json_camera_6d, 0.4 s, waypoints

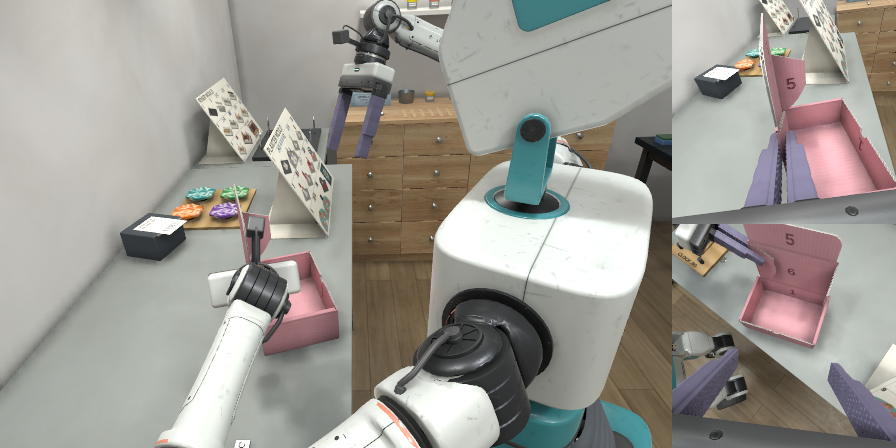R 22 -158 911, -26 95 17, -46 -28 84, 111. L -152 89 799, -21 1 98, 97 -15 21, 6. Base. Camera 625, -4 -88 -48
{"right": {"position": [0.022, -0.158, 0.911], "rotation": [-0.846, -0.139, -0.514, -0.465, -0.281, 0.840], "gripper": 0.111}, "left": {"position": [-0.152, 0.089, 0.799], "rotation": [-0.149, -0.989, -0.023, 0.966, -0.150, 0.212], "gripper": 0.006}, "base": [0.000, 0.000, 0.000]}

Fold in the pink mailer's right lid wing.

{"right": {"position": [0.022, -0.157, 0.911], "rotation": [-0.845, -0.140, -0.516, -0.466, -0.280, 0.839], "gripper": 0.111}, "left": {"position": [-0.151, 0.090, 0.797], "rotation": [-0.170, -0.985, -0.022, 0.957, -0.170, 0.234], "gripper": 0.000}, "base": [0.000, 0.000, 0.000]}
